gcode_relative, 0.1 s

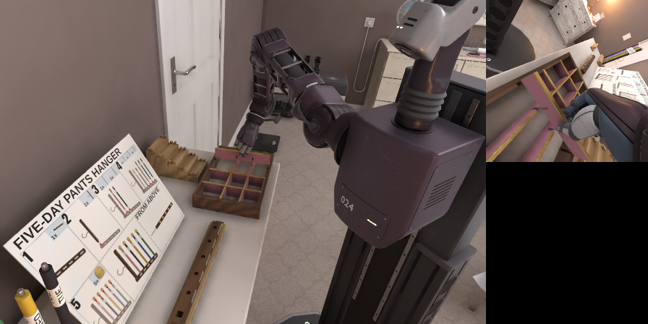R 31 -561 853, 16 -30 -94, 66 74 -12, 0, tips 13 33 104, 18 47 104, 4 46 102, -8 33 56, -18 33 50. Base. Camera 585 283 1467, -46 -70 -54, -85 52 6

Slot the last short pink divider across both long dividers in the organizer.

G91 G1 X0.2 Y-0.2 Z-2.8 A-0.2 B0.0 C0.3 S0.3
